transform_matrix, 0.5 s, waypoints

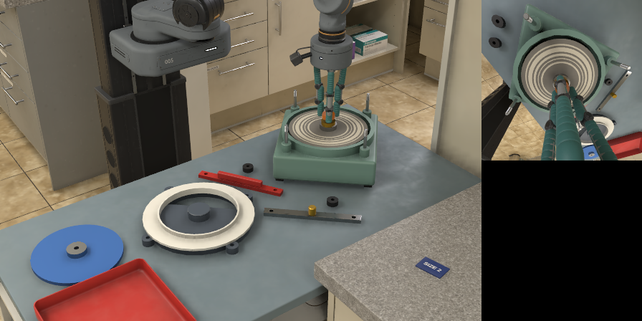R 518 229 136, 0 0 -100, 93 38 0, 29. Base. Camera 1741 -803 993, -72 45 -53, 55 84 -3
matrix: -0.379 0.925 -0.003 0.518 0.925 0.379 -0.003 0.229 -0.002 -0.004 -1.000 0.136; gripper: 0.029
base: 0.000 0.000 0.000

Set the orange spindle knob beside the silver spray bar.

matrix: -0.617 0.787 -0.006 0.517 0.787 0.617 0.002 0.229 0.005 -0.003 -1.000 0.136; gripper: 0.044
